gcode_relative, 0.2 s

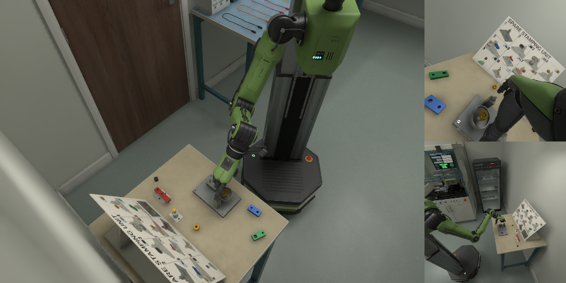R 567 -340 108, -4 -6 -100, 85 -53 0, 72, tips 15 -12 123, 15 106 124, 6 44 75, -10 40 66. Camera 1114 -319 1075, -61 -7 -79, -9 100 -2

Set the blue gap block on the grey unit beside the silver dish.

G91 G1 X0.4 Y4.2 Z-1.4 A0.5 B0.0 C-0.5 S62.5
M100 (thumb) 0.0 7.7 1.1
M100 (index) 0.4 -14.2 2.2
